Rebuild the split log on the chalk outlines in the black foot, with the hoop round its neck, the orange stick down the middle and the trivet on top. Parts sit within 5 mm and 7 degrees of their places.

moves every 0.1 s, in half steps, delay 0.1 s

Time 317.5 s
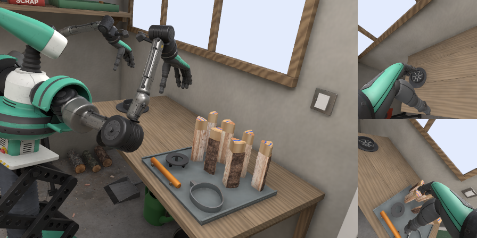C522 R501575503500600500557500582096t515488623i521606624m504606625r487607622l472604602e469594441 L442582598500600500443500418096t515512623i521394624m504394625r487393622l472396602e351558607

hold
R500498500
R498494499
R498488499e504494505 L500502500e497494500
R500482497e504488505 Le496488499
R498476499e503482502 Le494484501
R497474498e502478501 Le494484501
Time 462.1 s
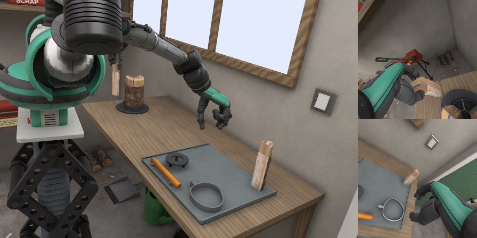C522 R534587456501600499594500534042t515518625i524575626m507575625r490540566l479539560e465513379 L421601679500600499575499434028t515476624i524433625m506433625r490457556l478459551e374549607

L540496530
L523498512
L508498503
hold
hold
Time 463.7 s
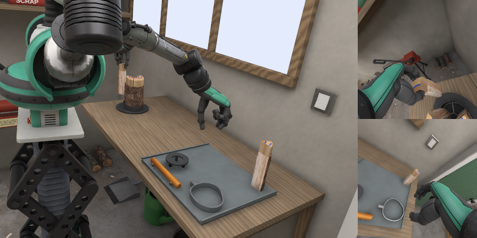C522 R534587456501600499594500534042t515518625i524575626m507575625r490540566l479539560e465513379 L428601682500600500575500434028t515476624i524433625m506433625r490457556l478459551e382549608

L537508473499498502500
L539506471
L533504472e513494499
L524502478
L515498486i498510497
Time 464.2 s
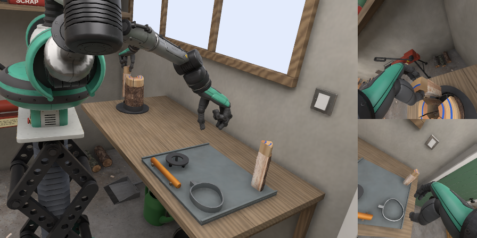C522 R534587456501600499594500534042t515518625i524575626m507575625r490540566l479539560e465513379 L436603675499600500575501434028t515476624i524433625m506433625r490457556l478459551e387549608

hold
hold
hold
L502500497
L505500494
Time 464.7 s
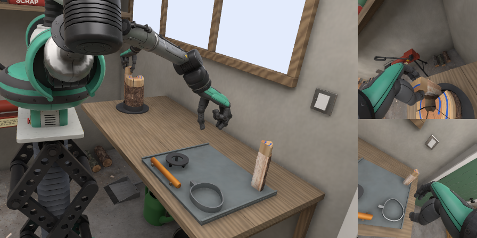C522 R534587456501600499594500534042t515518625i524575626m507575625r490540566l479539560e465513379 L438603674499600499576500434028t515476624i523433625m506433625r490457556l478459551e387549608

L509500492499500502500
L509500492
L509502492
L509502492500500503500
L509500492
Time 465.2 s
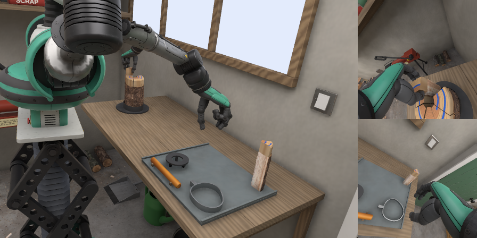C522 R534587456501600499594500534042t515518625i524575626m507575625r490540566l479539560e465513379 L440604672498600499576501434028t515476624i523433625m506433625r490457556l478459551e389549608

L505504494
L502508497
L501510498
L500510500
L500510500
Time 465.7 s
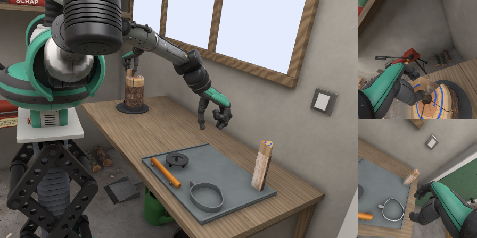C522 R534587456501600499594500534042t515518625i524575626m507575625r490540566l479539560e465513379 L441606671497600499576502434028t515476624i523433625m506433625r490457556l478459551e389550608

L500510500
L501510498
L500510497
L498510499
L500512500
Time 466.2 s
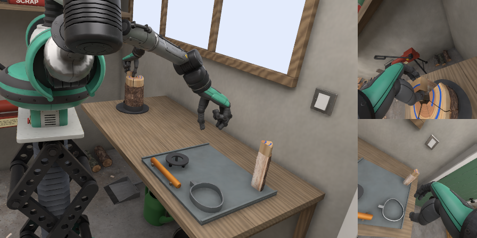C522 R534587456501600499594500534042t515518625i524575626m507575625r490540566l479539560e465513379 L441609671497600499575502434028t515476624i523433625m506433625r490457556l478459551e390551608

L500512500
L500510500
L498508499
L500510500
L500510500
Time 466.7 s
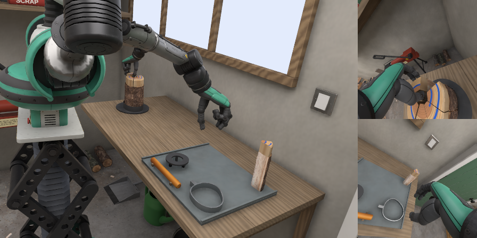C522 R534587456501600499594500534042t515518625i524575626m507575625r490540566l479539560e465513379 L441612671497600499575502434028t515476624i523433625m506433625r490457556l478459551e390552608

L500510500
L498510499
L498510499
L500510500
L500510500
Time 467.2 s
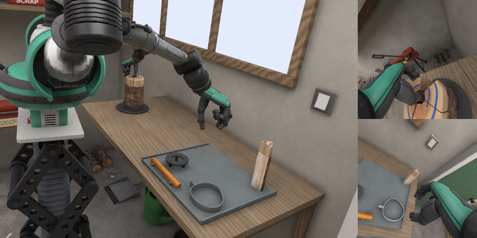C522 R534587456501600500594500534042t515518625i524575626m507575625r490540566l479539560e465513379 L441615671497600499576502434028t515476624i523433625m506433625r490457556l478459551e390553608

L500498500
hold
hold
hold
L500498497
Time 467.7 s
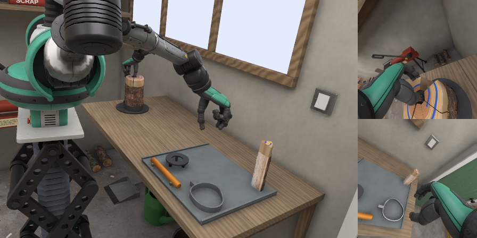C522 R534587456501600499594500534042t515518625i524575626m507575625r490540566l479539560e465513379 L441615671497600499575502434028t515476624i523433625m506433625r490457556l478459551e391553608

hold
Lt500489498i499506499m500505499
L500500500t500499500i500501500m500501500
Lt500501500i500499500m500499500
Lt500501500i500499500m500498500
Lt500502500i500498500m500498500
Lt500502500i500497500m500497500
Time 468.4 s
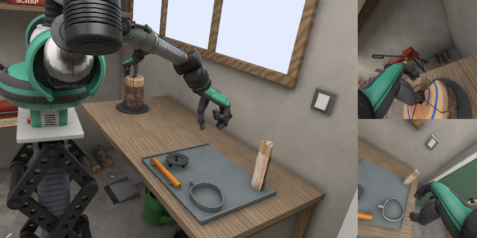C522 R534587456501600500594500534042t515518625i524575626m507575625r490540566l479539560e465513379 L441615671497600499576502434032t515478624i523430625m506431626r490457556l478459551e390553608

Lt500505500i500494500m500494500r500501502l500501502
Lt500503500r500502506l500502505
Lr500501504
Lr500503504
L500492500m500499500r500502504l501501503
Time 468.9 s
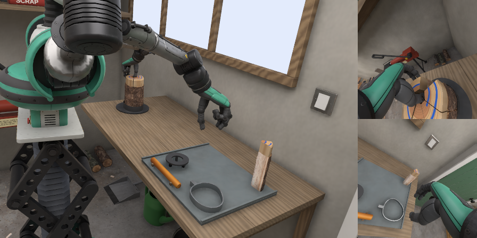C522 R534587456501600500594500534042t515518625i524575626m507575625r490540566l479539560e465513379 L441615671497600499575502434042t515482624i523424625m506425626r490459561l478461555e390553608

L500480500
L500462500l501501502
L500444500r500500502l500500502
L498438499
L501446498r500499501
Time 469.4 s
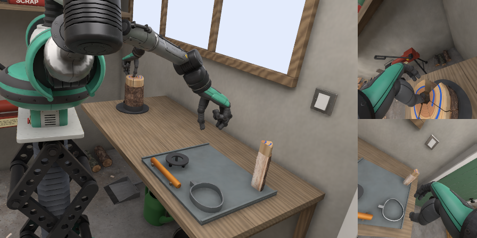C522 R534587456501600500594500534042t515518625i524575626m507575625r490540566l479539560e465513379 L441605671497600499576502434042t515482624i523424625m506424626r490461565l478462559e389550608

L500466500r500499501
L500484500
hold
hold
hold
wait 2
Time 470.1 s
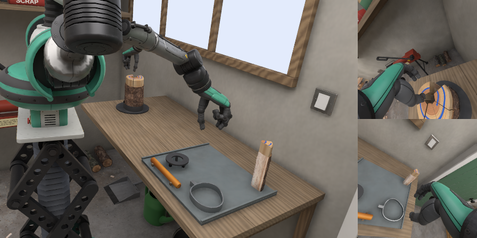C522 R534587456501600500594500534042t515518625i524575626m507575625r490540566l479539560e465513379 L441600671497600499576502434042t515482624i523424625m506424626r490460566l478461559e389549608

L499500502
hold
hold
hold
R514502508500506500500 L505496484500512500500
R531506515500514500500t500498500i500502500m499502500 L511494466500526500500
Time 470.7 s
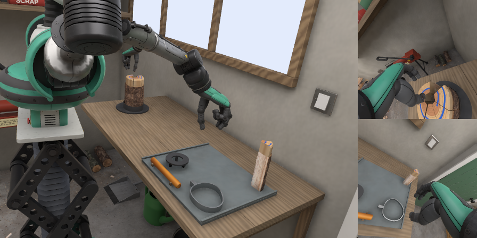C522 R534587457501600499594500533042t515518625i524575626m507575625r490540566l479539560e466513380 L441600670497600499574502433042t515482624i523424625m506424626r490460566l478461559e388549608

R559512528500524500500e560484554 L520488440501546498500
R579518538501534498500e573470583 L529484417500562497500
R594522547501540498500t500497500i500503500m500502500e581468609 L535482402498574499500
R600522554503542500500t500498500i500502500e582490611 L537480396498580499500
R604522557503542500500t501496500i500504500m500504500e581522602 L537480393498584499500
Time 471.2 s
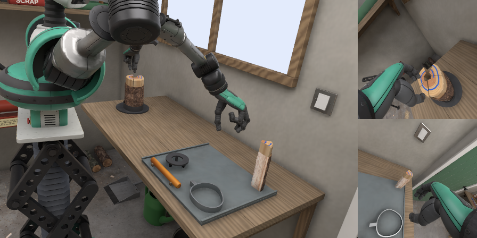C522 R554592465500600499600501504048t514515625i524579626m506578625r490540566l479539560e484508401 L448597650498600501529501404043t515482624i523424625m506424626r490460566l478461559e372548607

R604522554502544497500t501498500i500501500m500502500e579546595 L536480390498584499500
R604524552502546497500t500496500i500504500m500504500e570558597 L538480388498584499500
R603520549502546497500t500498500i500502500m500502500e560558607 L539478390498584499500
R598522550501542498500t500496500i500504500m500504500e549570606 L538480391498584499500
R573514539501532498500e536572576 L536480400498580499500
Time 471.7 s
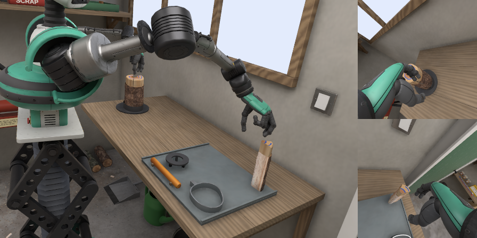C522 R580598477499600500594501466057t515511625i524583626m506583625r490540566l479539560e502522427 L457592622499600502458501409043t515482624i523424625m506424626r490460566l478461559e360547604

R537508517 L523486435498552499500
R510500500502506497500 L509494472498522499500
L499498494
hold
hold
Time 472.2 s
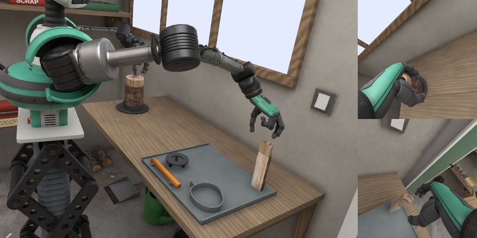C522 R585599479500600501591500459060t515509625i524584626m506585625r490540566l479539560e504528431 L460590614500600501438501421043t515482624i523424625m506424626r490460566l478461559e359547603

hold
hold
R501500498 L502500501
hold
hold
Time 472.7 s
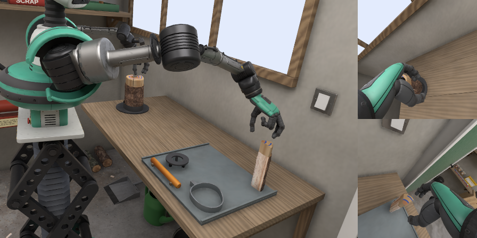C522 R585599479500600501591500459060t515509625i524584626m506585625r490540566l479539560e504528431 L460590614500600501438501421043t515482624i523424625m506424626r490460566l478461559e359547603

hold
L500490500
L500476500
L500454500
L500436500
L500428500
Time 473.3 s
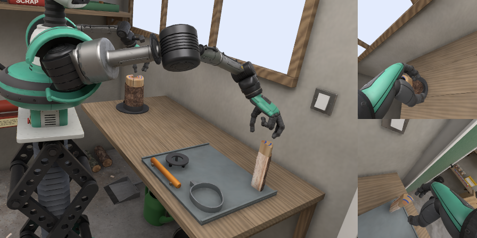C522 R585599479500600501591500459060t515509625i524584626m506585625r490540566l479539560e504528431 L460584614500600501438501421043t515482624i523424625m506424626r490460566l478461559e360547604

L500430500
L500444500
L500462500
L498482499
hold
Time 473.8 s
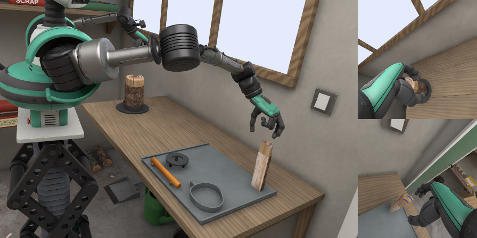C522 R585599479500600501591500459060t515509625i524584626m506585625r490540566l479539560e504528431 L460570614500600501438501421043t515482624i523424625m506424626r490460566l478461559e362545604

hold
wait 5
L500498497
L501498496500502500500
L503496492500504500500
L506496489500508500500
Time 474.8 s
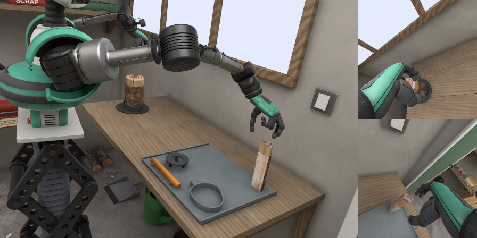C522 R585599479500600501591500459060t515509625i524584626m506585625r490540566l479539560e504528431 L460570614500600501438501422043t515482624i523424625m506424626r490460566l478461559e362545604

L508496486502510501500
L510494483500512503500
L510494480500514503500
L511494478502516501500e508504503
L511494476502518501500
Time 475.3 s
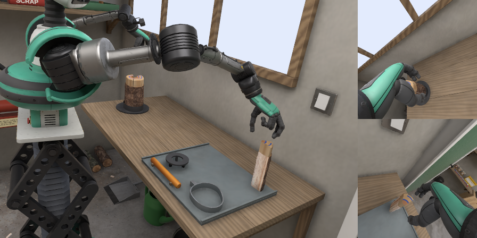C522 R585599479500600501591500459060t515509625i524584626m506585625r490540566l479539560e504528431 L462569610499600502430500428043t515482624i523424625m506424626r490460566l478461559e364545605

L510496473500520500500
L509494474498518499500
R500498500 L507496478498516499500
Re498500499 L504496481498516499500e512532504
Re501500498 L502498484498514499500e512538504
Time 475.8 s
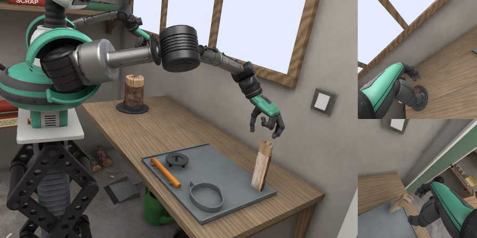C522 R585599479500600501591500459060t515509625i524584626m506585625r490540566l479539560e504528431 L464568604499600502420500440043t515482624i523424625m506424626r490460566l478461559e365546605

L501502486497514500500e510540503
L498500489497512498500e506534499
L496504492497510498500e501532498
L496500495498506499500e496516499
hold
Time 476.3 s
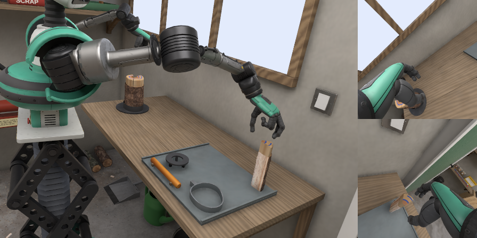C522 R585599479500600501591500459060t515509625i524584626m506585625r490540566l479539560e504528430 L465568601500600500415500447043t515482624i523424625m506424626r490460566l478461559e366552606

hold
hold
hold
hold
L500510500
L500524500
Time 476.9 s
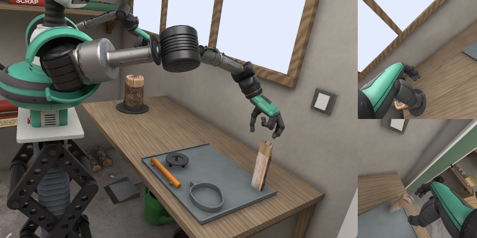C522 R585599479500600501591500459060t515509625i524584626m506585625r490540566l479539560e504528430 L465568601500600500415500448043t515482624i523424625m506424626r490460566l478461559e366551606

L500544500
L499560502
L498570499
L498568499
L500552500
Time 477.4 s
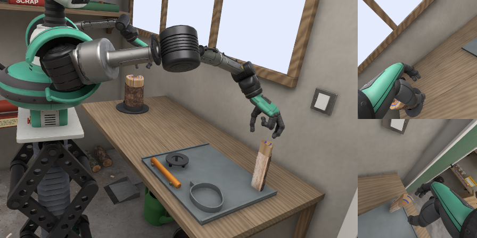C522 R585599479500600501591500459060t515509625i524584626m506585625r490540566l479539560e504528430 L464583601500600500415500448043t515482624i523424625m506424626r490460566l478461559e360546604

L500534500
L500518500
hold
hold
hold
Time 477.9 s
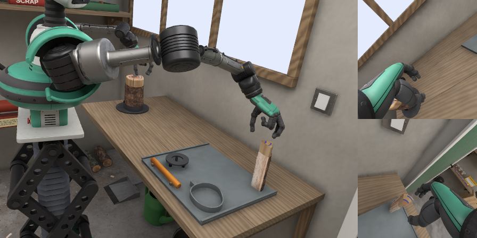C522 R585599479500600501591500459060t515509625i524584626m506585625r490540566l479539560e504528430 L464588600500600500415500448043t515482624i523424625m506424626r490460566l478461559e359545603

R500490500t500499500i500501500m500501500
R502478501
R502460501
R500446500
R498438499
R498438499
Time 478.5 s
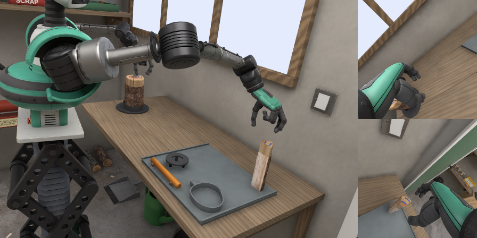C522 R585590479500600501591500459062t515509625i524585626m506585625r490540566l479539560e503524430 L465588601500600500415500448043t515482624i523424625m506424626r490460566l478461559e359545603

R499452502
R499468502
R500484500
hold
hold
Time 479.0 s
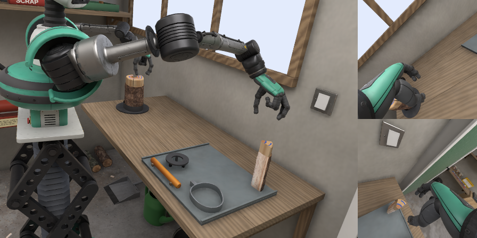C522 R585582479500600501591500459062t515508625i524585626m506585625r490540566l479539560e502522430 L464588601500600500415500448043t515482624i523424625m506424626r490460566l478461559e359545603

hold
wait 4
R500498497
R500496493500502500500
R502490484503504500500
R503484472507508500500
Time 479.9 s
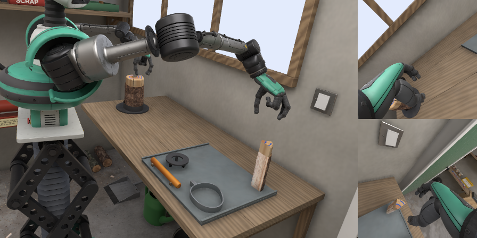C522 R585581478500600501591500458062t515508625i524585626m506585625r490540566l479539560e501521429 L464588601500600500415500448043t515482624i523424625m506424626r490460566l478461559e359545603

R505478459509512502500e491490471
R505472446513516502500e488482466
R505468436516518502500e483482455
R503464425520520503500e480482446
R499464417525524503500e477482441
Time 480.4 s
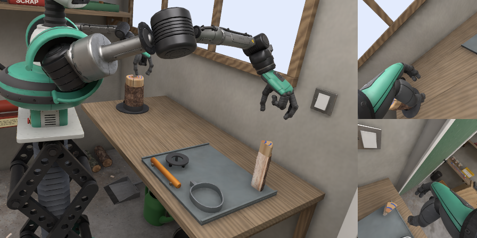C522 R586574465500599514584507447062t515508625i524585626m506585625r490540566l479539560e498518419 L464588601500600500415500448043t515482624i523424625m506424626r490460566l478461559e359545603

R495462412529526504500e471486431
R488466409534528505500e466492425
R483470408538530508500e461498422
R476476411544530510500e458506419
R472480417549530511500e450514416
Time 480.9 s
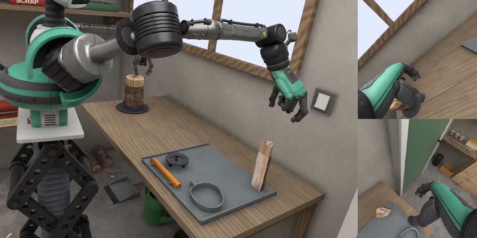C522 R583566444502590544568531433062t515508625i524585626m506586625r490540566l479539560e489516399 L465587601500600500415500448043t515482624i523424625m506424626r490460566l478461559e359545603

R463490428555530513500e450528416
R460496443561528515500e449544418
R457500461567524517500e450556423
R454504481573520519500e454568431
R457506501575516520500e460580443
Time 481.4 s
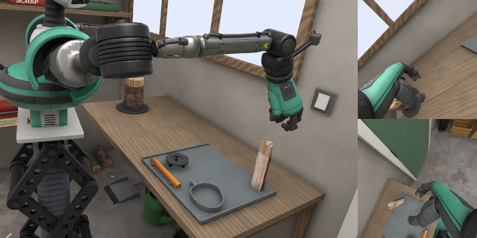C522 R572564434508548587545577454062t515508625i524585626m506586625r490540566l479539560e476528379 L464588600500600500415500448043t515482624i523424625m506424626r490460566l478461559e359545603

R464512511569512518500e466590455
R480530507553508512500e480598470
R501554498532506501500e489600484 Le502498501
R518582496512504494500e502598501 Le499500502
R528594513498500489500e513598517 L500502500499502502500
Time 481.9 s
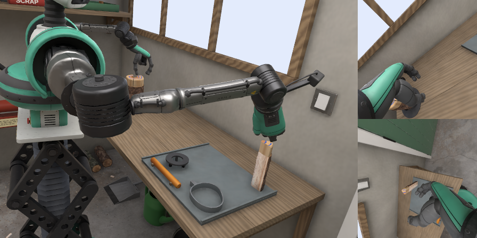C522 R570573436512518598539590478062t515508625i524585626m506586625r490540566l479539560e472552373 L464588600500600500415500447043t515482624i523424625m506424626r490460566l478461559e359545603

R531588543491496486500e525592533
R531584575486490482500
R530570607485484479500
R529548636483480475500
R522526658481476471500
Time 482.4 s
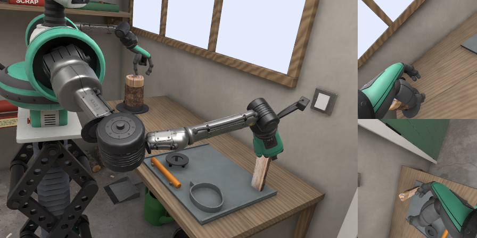C522 R577592458504526596555580476062t515508625i524585626m506586625r490540566l479539560e482573386 L464588600500600500414500448043t515482624i523424625m506424626r490460566l478461559e359544603

R517502672479472465500e561526590
R511484670474470461500e561506592
R508474650467468461500e560488591
R508474618456468462500e555474588
R511474586447468464500e548460580
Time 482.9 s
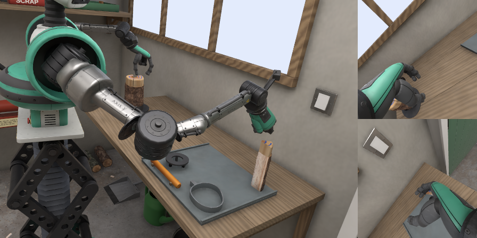C522 R579590497490551585583551479062t515508625i524585626m506586625r490540566l479539560e497574409 L464588601500600500414499448043t515482624i523424625m506424626r490460566l478461559e359545603

R516468562443470466500e541448575
R520460544441474466500e535442573
R521448533441478466500e529436569
R519436524441482466500e521434563
R519426514442484467500e516432559
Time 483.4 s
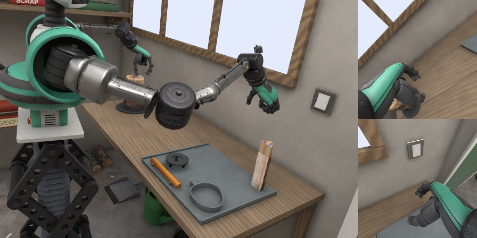C522 R583580507496589546598513484062t515508625i524585626m506586625r490540566l479539560e505559427 L464588601500600500414500448043t515482624i523424625m506424626r490460566l478461559e359544603

R518420506445490470500e509430552
R520424493447496474500e504428545
R518442476454506481500e499442534
R516478457468518493500e499456522
R514514443481526506500e500470510
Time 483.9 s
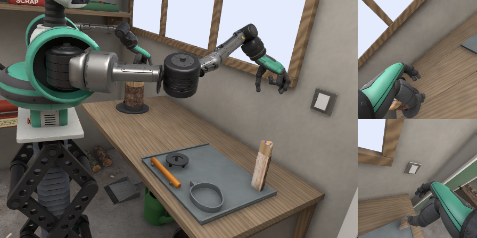C522 R589565503513599506598488484062t515508625i524585626m506586625r490540566l479539560e507544438 L464588601500600500414500448043t515482624i523424625m506424626r490460566l478461559e359544603

R514542433491532513500e498488499
R511552434498532513500e500496493 Le502506501
R508550439501530513500e499498487
R504544448502528511500e498502489
R501532458501524508500e501500496
